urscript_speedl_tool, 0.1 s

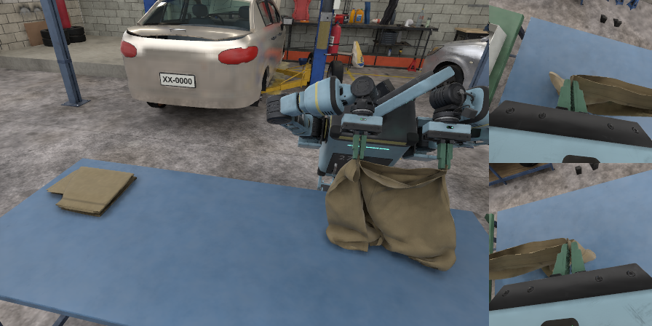R 353 432 782, -13 77 -62, -98 0 20, 6. L 589 433 737, -13 77 -62, -98 0 20, 3. Base. Camera 1588, 1 51 86, 100 -2 0

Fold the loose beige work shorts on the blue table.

speedl(in_tool([0.000, 0.000, 0.000, 0.00, 0.00, 0.00]), a=5) # right
rq_move(239) # right
speedl(in_tool([0.000, 0.000, 0.000, 0.00, 0.00, 0.00]), a=5) # left
rq_move(255) # left
set_base([0.000, -0.032, 0.00])
